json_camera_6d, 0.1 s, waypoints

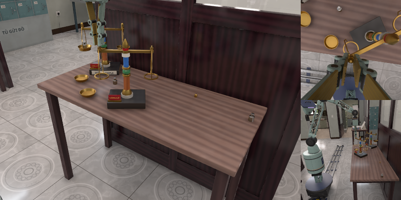R -223 -260 1026, -2 86 50, 83 29 -47, 13. Base. Camera 1365, 2 -86 -50
{"arm": {"position": [-0.223, -0.260, 1.026], "rotation": [0.554, -0.411, 0.724, 0.832, 0.295, -0.470], "gripper": 0.013}, "base": [0.000, 0.000, 0.000]}

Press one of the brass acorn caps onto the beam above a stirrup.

{"arm": {"position": [-0.223, -0.258, 1.027], "rotation": [0.553, -0.415, 0.723, 0.833, 0.289, -0.471], "gripper": 0.009}, "base": [0.000, 0.000, 0.001]}
